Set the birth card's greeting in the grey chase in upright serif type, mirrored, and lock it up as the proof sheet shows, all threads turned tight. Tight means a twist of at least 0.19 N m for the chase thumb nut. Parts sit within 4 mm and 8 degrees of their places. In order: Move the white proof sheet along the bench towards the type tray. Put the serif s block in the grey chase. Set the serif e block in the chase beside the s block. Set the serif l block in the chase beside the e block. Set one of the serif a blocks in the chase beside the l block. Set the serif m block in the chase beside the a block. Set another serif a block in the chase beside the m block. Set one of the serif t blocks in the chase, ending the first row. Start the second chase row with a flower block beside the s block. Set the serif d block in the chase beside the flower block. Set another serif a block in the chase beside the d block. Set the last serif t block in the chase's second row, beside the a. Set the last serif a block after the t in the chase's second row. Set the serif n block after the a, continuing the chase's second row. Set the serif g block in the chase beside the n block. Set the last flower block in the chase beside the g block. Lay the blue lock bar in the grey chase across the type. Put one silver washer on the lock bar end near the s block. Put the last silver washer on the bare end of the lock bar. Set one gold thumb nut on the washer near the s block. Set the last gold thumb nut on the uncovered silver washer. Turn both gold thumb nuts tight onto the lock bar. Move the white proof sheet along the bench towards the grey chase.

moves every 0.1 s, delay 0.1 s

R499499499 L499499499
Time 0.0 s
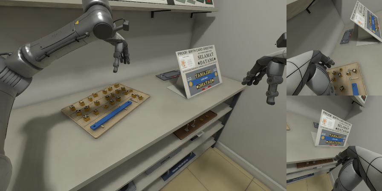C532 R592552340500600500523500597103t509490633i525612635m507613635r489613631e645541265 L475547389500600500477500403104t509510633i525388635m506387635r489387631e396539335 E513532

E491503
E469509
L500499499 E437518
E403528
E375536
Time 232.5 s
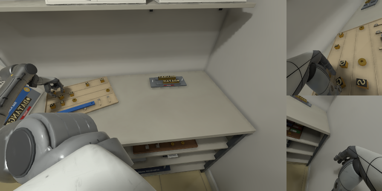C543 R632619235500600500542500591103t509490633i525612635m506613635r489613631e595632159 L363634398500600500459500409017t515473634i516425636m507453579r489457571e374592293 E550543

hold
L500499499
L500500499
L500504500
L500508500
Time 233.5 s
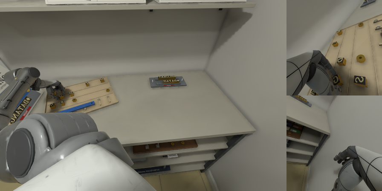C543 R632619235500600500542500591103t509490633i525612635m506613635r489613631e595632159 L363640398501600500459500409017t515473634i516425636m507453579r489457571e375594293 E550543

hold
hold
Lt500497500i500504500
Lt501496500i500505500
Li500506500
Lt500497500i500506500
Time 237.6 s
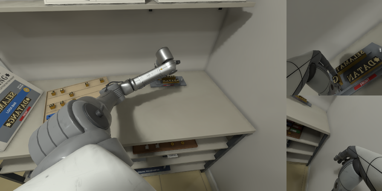C543 R631619235500600500542500591103t509490633i525612635m506613635r489613631e594632158 L531628435501600500507500400010t516468634i516432635m507452568r489453560e460607364 E550543

L503506500t501484495
L500501499500500499500t501484495
Lt501484495
Lt501484495
Lt501484495
L499499499t501484495
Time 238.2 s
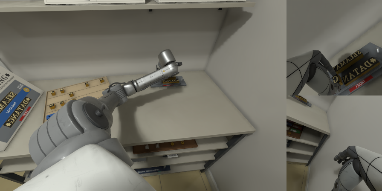C543 R631619235500600500542500591103t509490633i525612635m506613635r489613631e594632158 L533631436501600500508500400010t516468634i516432635m507452568r489453560e463608363 E550543

Lt501484495
L499499499t501484495
L499499499t501484495
Lt501484495
Lt501484495
Lt501484495
L499500499t501484495
L498502499500500501500t501484495
L498506500t501484495
L499509500t501484495
L500510499t501484495
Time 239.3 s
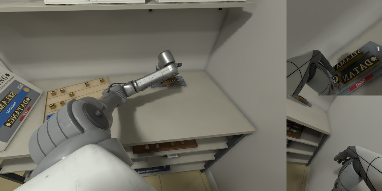C543 R631619235500600500542500591103t509490633i525612635m506613635r489613631e594632159 L532633436500600500508500400010t516468634i516432635m507452568r489453560e463609363 E550543

L500510498t500484495
L501507498t500484495
L502503497t500484495
L502500498t500484495
L500500498t500485495
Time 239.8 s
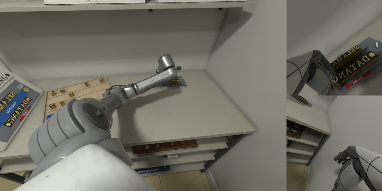C543 R631619235500600500542500591103t509490633i525612635m506613635r489613631e594632158 L533638435500600500508500400010t516468634i516432635m507452568r489453560e463611362 E550543

Lt500485495
Lt500485495
L500499499t500486496
Lt500486496
Lt500489497i502512497
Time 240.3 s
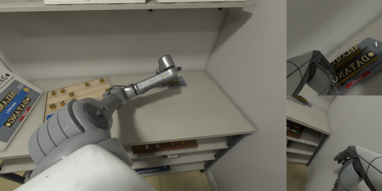C543 R631619235500600500542500591103t509490633i525612635m506613635r489613631e594632158 L533638435500600500508500400009t516467633i516431635m507452568r489453560e463611361 E550543

Lt500496499i501504499
Lt500501500i500499500
hold
Lt500501500
Lt500501500i500500499
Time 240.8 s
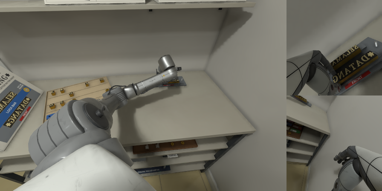C543 R631619235500600500542500591103t509490633i525612635m506613635r489613631e594632159 L533638435500600500508500400012t515469634i516429635m507452568r489453560e463611361 E550543

Lt500503500i500498500
Lt500502500
Li500498500
Lt500501500m500501504r500502504
Li500499500m500501506r500501505
Lt500502500m499500508r500501506
L499497499t500502501m499500507r500501506
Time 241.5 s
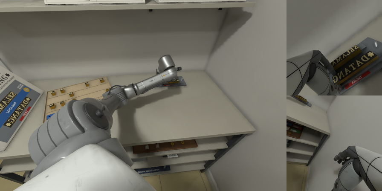C543 R631619235500600500542500591103t509490633i525612635m506613635r489613631e594632159 L533638435500600500508500400016t515472633i516426635m507453571r489455564e463611362 E550543

L498488499m500500502
L495478498m500500502r500502504e497491506
L480476497500499500500m500500502r500501502e485491505
L463480495500498500500e471495500
L446489493499497500500m500500502e458500494
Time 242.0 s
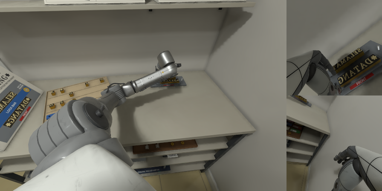C543 R631619235500600500542500591103t509490633i525612635m506613635r489613631e593632159 L529631435500600501508501400018t515474634i516426635m507453578r489457571e460608363 E550543

L437496492499496500500m500500502e451502489
L433500491499495500500e448502485
L433499491500496500500
L433499491500496501500
L433499491499496501500
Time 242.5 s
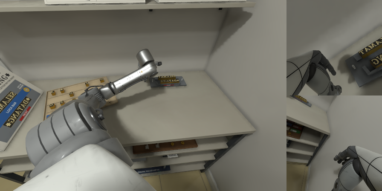C543 R632619235500600500542500591103t509490633i525612635m506613635r489613631e594632159 L498629431501600501515500401018t515474634i516426635m507453580r489457571e434609356 E550543

L433500491499495501500
L433500491500495501500
L434499491500496501500e458495471
L433499491499496501500e461494470
L433499491500495501500e465495469
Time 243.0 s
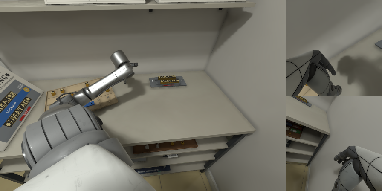C543 R632619235500600500542500591103t509490633i525612635m506613635r489613631e594632159 L463629427501600500522500403018t515474634i516426635m507453580r489457571e409608342 E550543

L434500491500495500500e469496468
L434499491500496501500
L434499491500496501500
L434499491500495501500
L434499490500495501500
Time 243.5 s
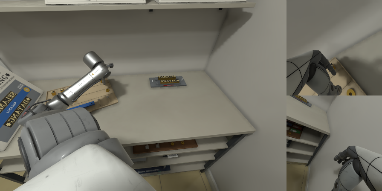C543 R632619235500600500542500591103t509490633i525612635m506613635r489613631e594632159 L428629423501600500530500404018t515474634i516426635m507453580r489457571e393606325 E550543

L434499490500496501500
L434499491500496500500e483491476
L434499491500495500500e484489479
L435498491501495501500
L436498491501496501500
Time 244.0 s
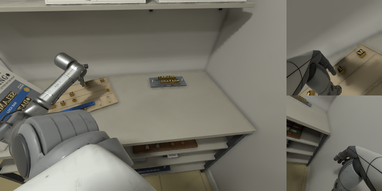C543 R632619235500600500542500591103t509490633i525612635m506613635r489613631e595632159 L393629419501600499537499407018t515474634i516426635m507453580r489457571e384602312 E550543

L436499491500496501500
L442501491500496501500
L452504492501497501500
L469510495501498501500
L485515497
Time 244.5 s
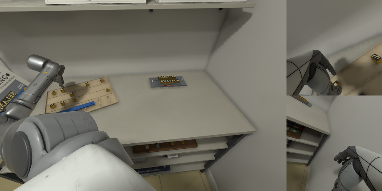C543 R632619235500600500542500591103t509490633i525612635m506613635r489613631e595632159 L362630415501600500543499410018t515474634i516426635m507453580r489457571e379597306 E550543

L496511498
hold
hold
hold
hold
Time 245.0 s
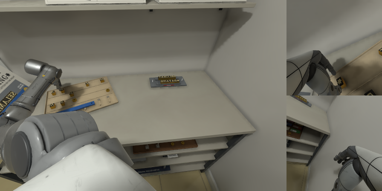C543 R632619235500600500542500591103t509490633i525612635m506613635r489613631e595632159 L358634414500600500544500410018t515474634i516426635m507453580r489457571e380599305 E550543

L500499500
L501499500
hold
hold
hold
L500504499
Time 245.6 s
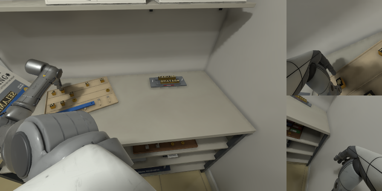C543 R632619235500600500542500591103t509490633i525612635m506613635r489613631e595632159 L358634415500600500544500410018t515474634i516426635m507453580r489457571e380599305 E550543

L500509499
L500511499
L500510498
L500507498
hold
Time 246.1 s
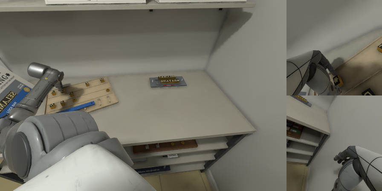C543 R632619235500600500542500591103t509490633i525612635m506613635r489613631e595632159 L358639414500600500544500410018t515474634i516426635m507453580r489457571e381601305 E550543

L500500499
hold
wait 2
Lt501496500i500503500
Lt501494500i500504500
Li500505500
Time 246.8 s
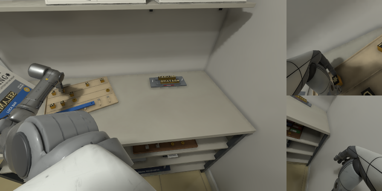C543 R632619235500600500542500591103t509490633i525612635m506613635r489613631e595632159 L358640414500600500544500410015t515472634i516427635m507453580r489457571e381602305 E550543

Lt501495500i500505500
Lt500500499i500502500
Lt501494498i501506498m500500499
Lt501487496i502512496m500500497r500500497
Lt501482495i502516495m500500496
L500492499t501482495r500500497
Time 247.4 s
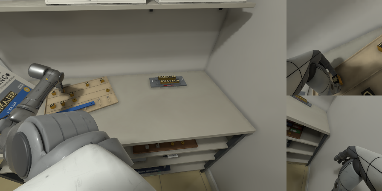C543 R632619235500600500542500591103t509490633i525612635m506613635r489613631e595632159 L358640414500600500544500410010t515468634i517431635m507453579r489457570e381602305 E550543

L500482499t501483495m500500497r500500497
L508474500t501484495m500500497r500500497
L522471501500501500500t501484495m500500497r500500497
L539476504500503500500t501484495m500500497r500499497
L553487506500504500500t501484495m500500497r500499497e503501508
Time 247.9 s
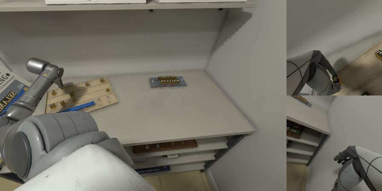C543 R632619235500600500542500591103t509490633i525612635m506613635r489613631e595632159 L362631415500600500543500410009t516467634i516431635m507453574r489457565e380599305 E550543

L562496507499504500500t501484495m500500497r500499497e507505511
L565499507499504499500t501484495m500500497r500499498e510507515
L565498507500504499500t501484496m500499497e511508518
L565498507500505499500t501484496r500498499
L565498507500505500500t501484495
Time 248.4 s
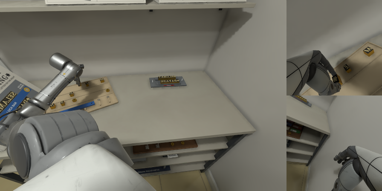C543 R632619235500600500542500591103t509490633i525612635m506613635r489613631e595632159 L393628419500600500537500407009t516467634i516431635m507453569r489455561e384602311 E550543

L565498507500504500500t501484495m500499499
L565498507500504499500t501484495i503516495
L564497507500505499500t501485495
L564498507500505499500t501485495e522501531
L564498507499504499500t500485495e524500532
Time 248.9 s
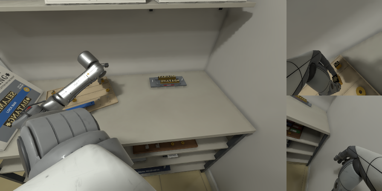C543 R632619235500600500542500591103t509490633i525612635m506613635r489613631e595631159 L428628423499600500530501405009t516467634i517431635m507451568r489453560e393605325 E550543

L564497507500504499500t500485496e528501533
L564497507500504499500t500485496e531502533
L564498507500505499500t501485496
L564498507500505499500t501484495
L563497507500504499500t501484495
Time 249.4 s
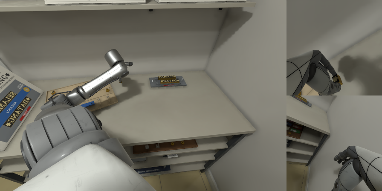C543 R632619235500600500542500591103t509490633i525612635m506613635r489613631e595631159 L462628427500600500522500403010t516467634i517431635m507451568r489453560e408606342 E550543

L564497507500504499500t501484495
L564498507501505499500t501484495
L564498507501505500500t501484495
L564498506500504499500t501485495
L564497507500504499500t501485495e551498519
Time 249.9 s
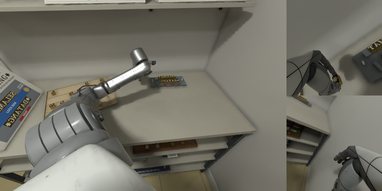C543 R632619235500600500542500591103t509490633i525612635m506613635r489613631e594631159 L496627432499600500515500401009t516467634i517431635m507451568r489453560e432607357 E550543

L559498506501504499500t501485496e548497515
L551499505501504499500t501485496e544497511
L539504503t501485496
L524510502500502499500t501484495
L512511500t501484495
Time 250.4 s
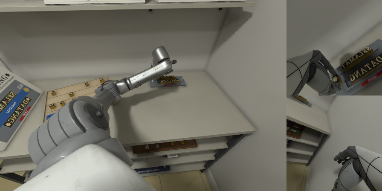C543 R631619235500600500542500591103t509490633i525612635m506613635r489613631e594631159 L525628435500600500509500400010t516467634i517431635m507451568r489453560e456606364 E550543

Lt501484495
Lt501484495
Lt501484496
Lt501485496
Lt501485496
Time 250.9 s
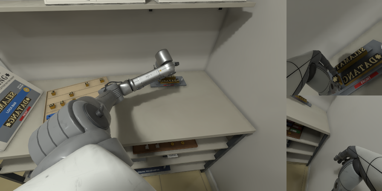C543 R631619235500600500542500591103t509490633i525612635m506613635r489613631e594632159 L528631435500600500508500400010t516467634i517431635m507451568r489453560e458607364 E550543

Lt501484495
L498499499t501484495
Lt501484495
Lt501484495
Lt501485495
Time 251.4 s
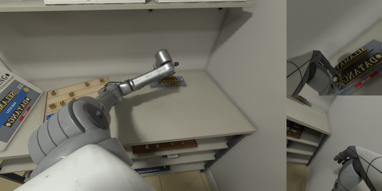C543 R631619235500600500542500591103t509490633i525612635m506613635r489613631e594632159 L528631435500600500508500400009t516467634i517431635m507451568r489453560e458607364 E550543

Lt501485495
L500500499t501485495
L499504499t501485496
L499509498501499500500t501485496
L500509498t501485496
L502507499500499500500t501484495
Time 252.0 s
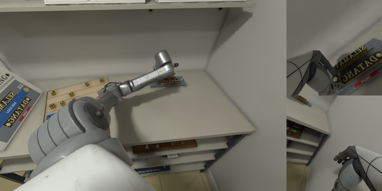C543 R631619235500600500542500591103t509490633i525612635m506613635r489613631e594632159 L528633435500600500508500400010t516467634i517431635m507451568r489453560e458608363 E550543

L501505500t501484495
L500505499t501484495
L499505497t501485496
L499503496t501485496
L499501497t501485496
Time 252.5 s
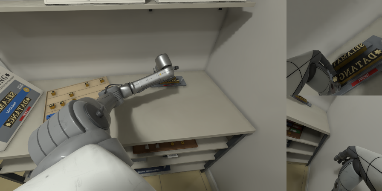C543 R631619235500600500542500591103t509490633i525612635m506613635r489613631e594631159 L528637435500600500509500400010t516467634i517431635m507451568r489453560e458610362 E550543

L499501498t501485496
Lt501485496
Lt501485496
Lt501485495
Lt501485495
Lt501485495
Ri499500500m500493500r500498500 Lt501485496
Ri496500500m499472494r499479500 Lt501485496
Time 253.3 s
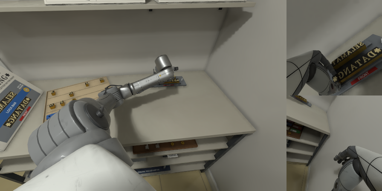C543 R631619235500600500542500591103t509490633i525612635m506613635r489613631e594631158 L528638435500600500509500400009t516466634i517430635m507451568r489453560e458610361 E550543

Ri493500500m499446474r499445485 Lt501485496
Ri493500500m500445451r500437458 Lt501485496
Rr501456444 Lt501485495
Rr502485457 Lt501485495
Rm501498492r501498481 Lt501485495
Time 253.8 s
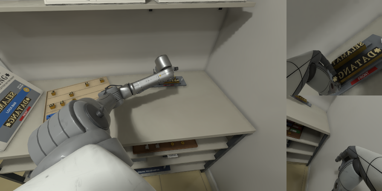C543 R631619235500600500542500591074t509490633i517612634m506549591r488545592e594632158 L528638435500600500509500400009t516466634i517430635m507451568r489453560e458610361 E550543

Rm501500494r501500494 Lt501486496
Rt500503501i499497501r500500498 Lt501487496i502515495
Rt501506501i500491502m500500497e502496496 Lt500494498i500507498
Rt502509500i500488501e503494491 Lt500501500i500500501
Rt502510500i500488500 Li500499500
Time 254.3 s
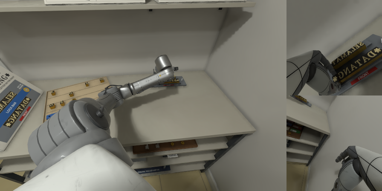C543 R631619235500600500542500591069t509493634i516609635m507547581r489543571e594631158 L528638434500600500509500400010t516467634i517430635m507451568r489453560e458610361 E550543

Rt502510500i500490500 Lt500501500
Rt502510500i500491500 Lt500501500i501500499
Rt502510500i500490500 Lt500502500i501499500
Rt502510500i500489500 Lt499506500i500495500m500501502r500501502
Rt502511500i500489500 Lt499507500i499494500m500501506r500502505
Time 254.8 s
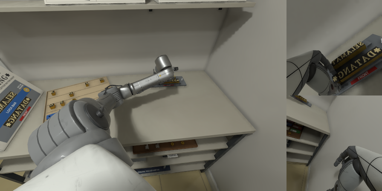C543 R631619235500600500542500591044t512509634i516590636m507547580r489543571e594630156 L528638434500600500509500400013t515468634i517427635m507451568r489453560e458610361 E550543

Rt502510500i500494500 Li499496500m500501506r500503507
Rt501509500i500495500 Li499499500m500500507r500502507
Rt499498500i500496499 Lm499500506r500501505
Rt500510498i501483497m500500498r500500498 Li500501500m499500505r500500503
Rt500499500i500498500m500500501r500499500 Lr500500502
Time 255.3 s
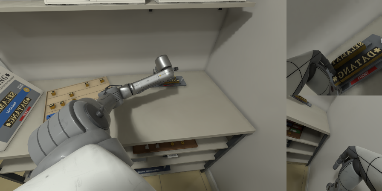C543 R631619235500600500542500591025t514522634i516579635m507547580r489543571e594630156 L528638434500600500509500400021t514475634i516422636m507453576r489457569e458610362 E550543

Rt500503501m500500501r500500501 Lm500500502
Rt500499501r500500501
hold
Re503496496
Re504493492
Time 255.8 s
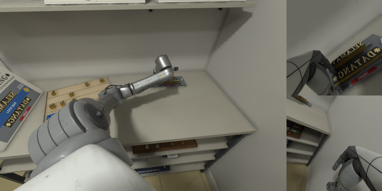C543 R631619235500600500542500591021t514524634i517577635m507547580r489543571e594630156 L528638434500600500509500400021t514475634i516422636m507453580r489457571e458610362 E550543

Re504492490
Re504492490
R498498506e509490494 L500491499
R497498517e513492505 L500481498500501500500
R496499531500501500500 L503477488500504500500
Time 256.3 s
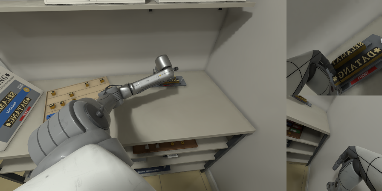C543 R631619236500600500542500591021t514524634i517577635m507547580r489543571e597626152 L528637434500600500509500400021t514475634i517423636m507453580r489457571e458610362 E550543

R495501543500502500500 L507479473500509500500
R493503554501502500500 L510486460500513500500e489503497
R492504561501502500500 L512493452500516500500e487506494
R490504564501503499500 L514497449499517500500e489508493
R489504565501503499500 L514499447499518500500
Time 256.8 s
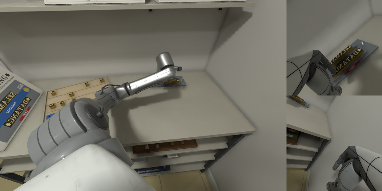C543 R629621260499600499545501589021t514524634i517577635m507547580r489543571e606626172 L532628419500600501491501400021t514475634i517423636m507453580r489457571e453610361 E550543

R486504565501502499500 L514500447499518500500
R483504564501502499500 L514499447499518500500
R479504563501502500500 L514499447499518500500
R476505562501503500500 L514500448499517500500
R472505560 L512501455499515500500
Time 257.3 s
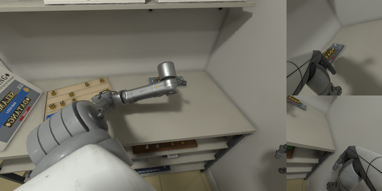C543 R621623294500600499549501587021t514524634i517577635m507547580r489543571e608626203 L540628392500600501460501408021t514475634i517423636m507453580r489457571e449615357 E550543

R468504558502503499500 L509503465498512500500
R465504556 L506503478498508500500
R462505555501502500500e486488546 L503501490
R462504552501502500500e500476540
R465504548501503500500e508468535 L500499498500500500500
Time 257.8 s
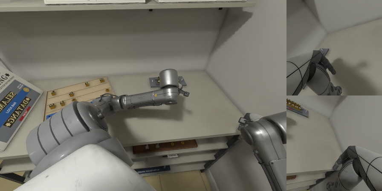C543 R605626326500600499553501585021t514524634i517577635m507547580r489543571e601622230 L544630377500600500444500417021t514475634i517423636m507453580r489457571e450618354 E550543

R472505539e509468529
R478506530502501500500e508472522
R487504517502501500500e506482513
R495501506
hold
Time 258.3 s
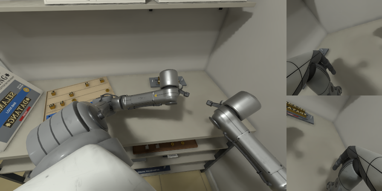C543 R591629345501600499556500583021t514524634i517577635m507547580r489543571e605608244 L544630376500600500444500417021t514475634i517423636m507453580r489457571e450618354 E550543

hold
R500500498
hold
hold
R501499497
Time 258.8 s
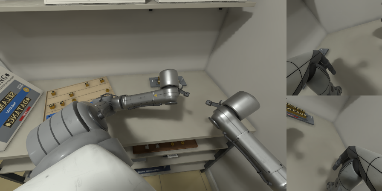C543 R591629345500600500556500583021t514524634i517577635m507547580r489543571e605608244 L544630377500600500444500417021t514475634i517423636m507453580r489457571e450618354 E550543

hold
hold
hold
hold
B500501506
B500502515
